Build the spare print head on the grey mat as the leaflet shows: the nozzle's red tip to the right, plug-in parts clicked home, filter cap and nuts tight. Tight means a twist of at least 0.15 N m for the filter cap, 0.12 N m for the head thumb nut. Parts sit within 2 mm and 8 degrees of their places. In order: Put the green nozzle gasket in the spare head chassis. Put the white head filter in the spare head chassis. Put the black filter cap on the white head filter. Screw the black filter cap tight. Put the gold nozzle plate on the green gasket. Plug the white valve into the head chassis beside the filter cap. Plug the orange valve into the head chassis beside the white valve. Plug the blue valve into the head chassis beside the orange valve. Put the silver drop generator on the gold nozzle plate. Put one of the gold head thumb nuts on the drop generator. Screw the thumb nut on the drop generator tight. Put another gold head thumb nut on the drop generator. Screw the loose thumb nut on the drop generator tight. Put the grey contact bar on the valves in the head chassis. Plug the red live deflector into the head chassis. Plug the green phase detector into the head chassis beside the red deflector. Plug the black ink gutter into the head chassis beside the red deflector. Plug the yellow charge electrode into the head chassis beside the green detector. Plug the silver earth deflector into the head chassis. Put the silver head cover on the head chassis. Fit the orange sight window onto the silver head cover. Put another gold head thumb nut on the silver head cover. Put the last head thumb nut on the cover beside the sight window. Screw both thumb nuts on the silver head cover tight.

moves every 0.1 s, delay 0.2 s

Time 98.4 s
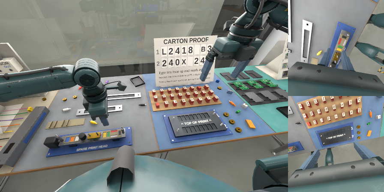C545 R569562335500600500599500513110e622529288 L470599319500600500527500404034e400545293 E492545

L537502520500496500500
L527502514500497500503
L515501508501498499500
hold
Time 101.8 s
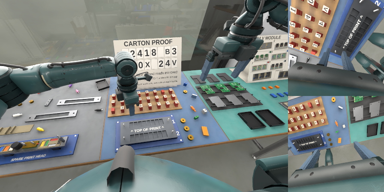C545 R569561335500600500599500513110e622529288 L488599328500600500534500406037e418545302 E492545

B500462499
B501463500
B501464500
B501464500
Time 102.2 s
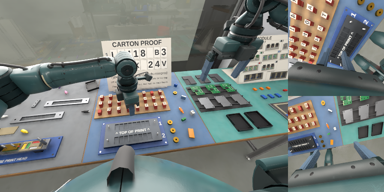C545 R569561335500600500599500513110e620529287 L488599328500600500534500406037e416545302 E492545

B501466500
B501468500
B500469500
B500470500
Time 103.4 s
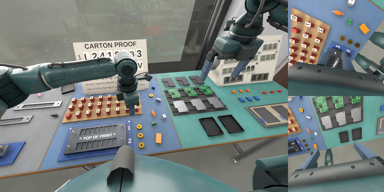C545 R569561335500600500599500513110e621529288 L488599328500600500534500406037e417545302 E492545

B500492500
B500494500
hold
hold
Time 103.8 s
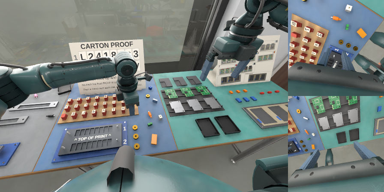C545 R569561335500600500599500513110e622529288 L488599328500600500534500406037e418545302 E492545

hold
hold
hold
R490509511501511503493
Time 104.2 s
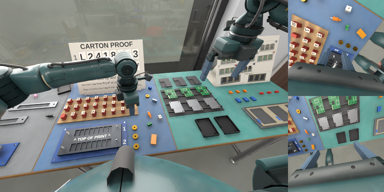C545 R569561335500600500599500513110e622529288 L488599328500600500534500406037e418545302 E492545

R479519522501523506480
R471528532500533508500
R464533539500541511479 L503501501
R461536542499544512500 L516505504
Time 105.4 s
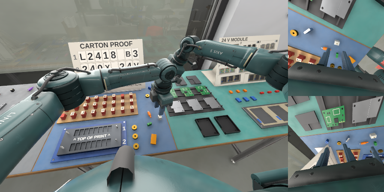C545 R526600381461591513499514401040e593544315 L522611336499600499535499406037e454551306 E492545

R481522521493521509500 L501506500
R490518512497512505500
R496515505 L500500500
R499510501
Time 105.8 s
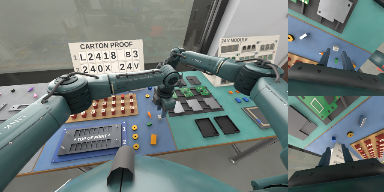C545 R517612391453587517465500406035e582552318 L523615337500600499535500406037e456553305 E492545

R499504500
R500501500500500500500
hold
hold
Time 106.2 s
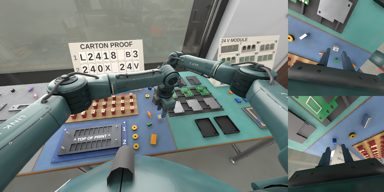C545 R517614391453587518465500406035e581553318 L523615337500600500535500406037e456553305 E492545

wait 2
R495511505500501500500
R490522509500503500500
R488525508
R490520505
R494511502 L500500500
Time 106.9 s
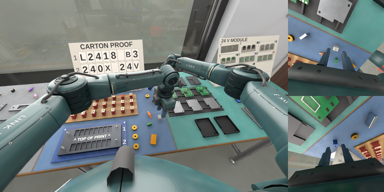C545 R514620394454587519463500407035e574558319 L523615337500600500535500406037e456553305 E492545

R498503501500500500500
hold
hold
hold
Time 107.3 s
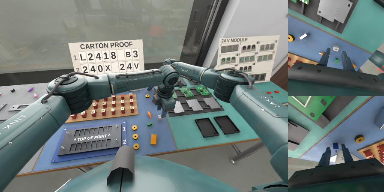C545 R512624395454587519463500407035e571559320 L523615337500600500535500406037e456553305 E492545

R501502500
R500504500
R500504500
R500504500
R500504500
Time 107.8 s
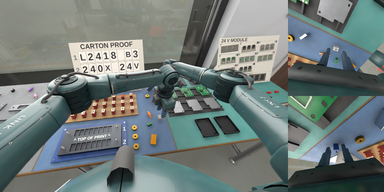C545 R512625395454587519462500407035e570560320 L523615337500600500535500406037e456553305 E492545

R500505500
R500500500
hold
hold
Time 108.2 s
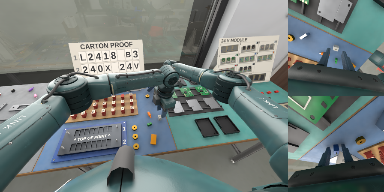C545 R512626395453587519463500407035e570560320 L523615337500600500535500406037e456553305 E492545

hold
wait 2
R499496500
R499493500500500500465
R500494500
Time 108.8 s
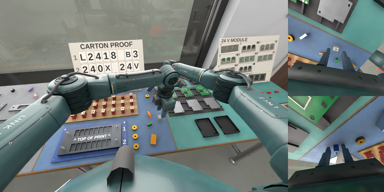C545 R512626395454587519462500407035e570560320 L523615337500600500535500406037e456553305 E492545

hold
hold
hold
hold
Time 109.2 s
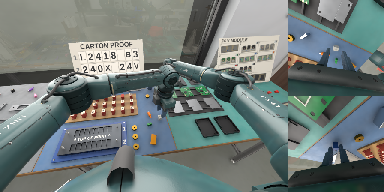C545 R512624395454587519463500407014e571559320 L523615337500600500535500406037e456553305 E492545

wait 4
R503493499
R506485498
R509478497
R513475495
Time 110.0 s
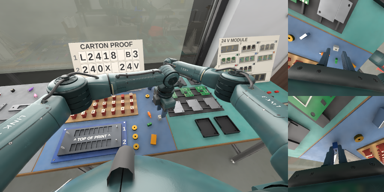C545 R513621394454587519462500407014e574557320 L523615337500600500535500406037e456553305 E492545

R514474494
R513475495
R508485497
hold
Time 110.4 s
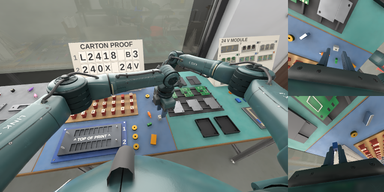C545 R518610392454587519462500407014e583551318 L523615337500600500535500406037e456553305 E492545

R499500500
hold
L500502500
L499511499500502500500
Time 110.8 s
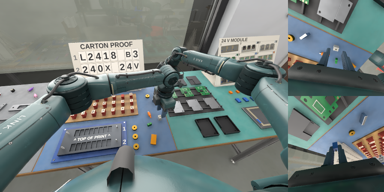C545 R519608392454587519462500407014e583551318 L523615337500600500535500406037e456553305 E492545

L498521499501504500500
L499523500501503500500
L500520500
L500511500
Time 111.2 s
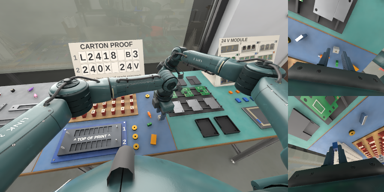C545 R519608392454587519462500407014e583551318 L523622337500600500531500405037e456557305 E492545

hold
L500500500
L500500500500500500463
hold
hold
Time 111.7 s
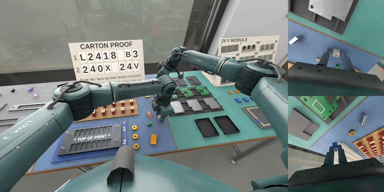C545 R519608392454587519462500407014e583551318 L523625337500600500531500405037e456558304 E492545

hold
hold
hold
hold
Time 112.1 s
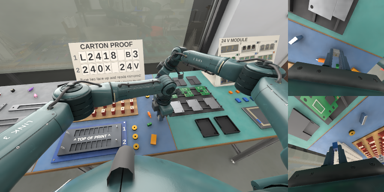C545 R519608392454587519462500407014e583551318 L523625337500600500531500405019e456558304 E492545

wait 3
R504492489500491489500 L500485500
R508484477500480477500 L500469499
R509479471499475472500 L497460497500502500500
R511479470496473472500 L491459494500504500500e485478505
R510482476495477477500 L478468484499505500500e471480505
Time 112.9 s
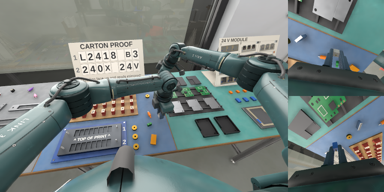C545 R521604385471595511482506402014e581543319 L523616336500600501530501405019e454553306 E492545

R507486483495484483500 L465479473499505500500
R503493490497491491500 L459486468499505500500
R501498497499497497500 L458487468499506501500
L460488469499505501500
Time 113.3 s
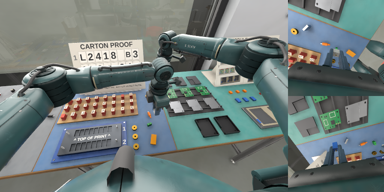C545 R525597376499600501513501401014e576536321 L511603328501600501523501403019e436547306 E492545

R500500500 L464489472499504500500
L471491478499504500500
L481494485
L490497492499501501500
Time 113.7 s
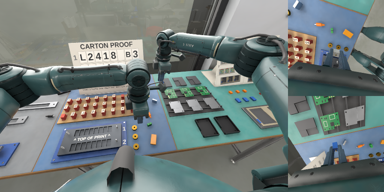C545 R525597375500600500514500401014e576536321 L493598314501600501515500401019e419545303 E492545

hold
hold
hold
hold
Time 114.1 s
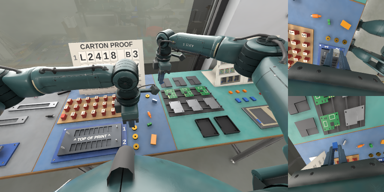C545 R525597375500600500514500401014e576536321 L491597312500600500514500401019e417545302 E492545

B500501500
B500503500
B500505500
B500507500
B500510500
B500512500
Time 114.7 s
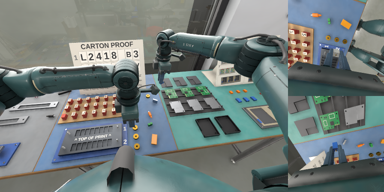C545 R525597375500600500514500401014e575536321 L491597312500600500514500401019e416545302 E492545

B500514500
B500515499
B500517499
B499519500
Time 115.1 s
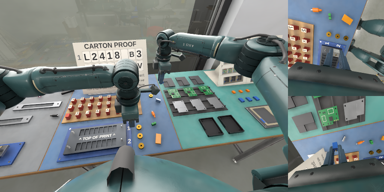C545 R525597375500600500514500401014e575536321 L491597312500600500514500401019e416545302 E492545

B499521500
B500523500
B500524500
B500526500
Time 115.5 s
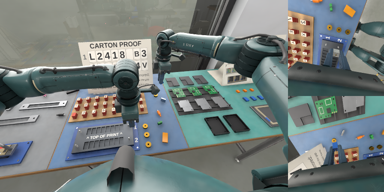C545 R525596375500600500514500401014e575536321 L491597312500600500514500401019e415545302 E492545

B500528499
B500530499
B499531500
B499531500
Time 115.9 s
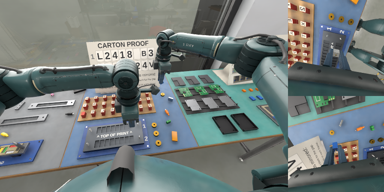C545 R525597375500600500514500401014e576536321 L491597312500600500514500401019e417545302 E492545

B500533499
B500534499
B500536500
B500536500
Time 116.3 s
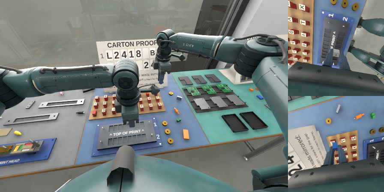C545 R525597375500600500514500401014e576536321 L491597312500600500514500401019e417545302 E492545

B499537499
B499537499
B500538499
B500539500
